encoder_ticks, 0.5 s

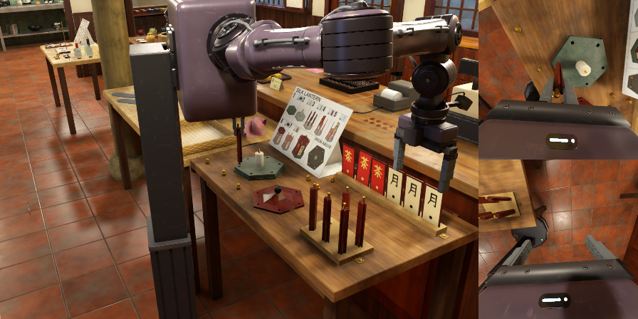R joints 123 72 -124 114 -84 8 115, 411 -350 399, 0 0 -100, 25 -97 0, 110. L joints 81 103 -124 93 -47 0 -19, 221 580 176, 0 0 -100, 99 -15 0, 19. Torso joints 938. Base. Camera -123 -1087 826, 18 89 -41, 98 -22 -4
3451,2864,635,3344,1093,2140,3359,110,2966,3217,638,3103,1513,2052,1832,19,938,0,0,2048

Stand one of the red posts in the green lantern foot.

3449,2865,634,3344,1096,2138,3360,110,2984,3214,614,3097,1521,2050,1831,9,939,0,0,2048
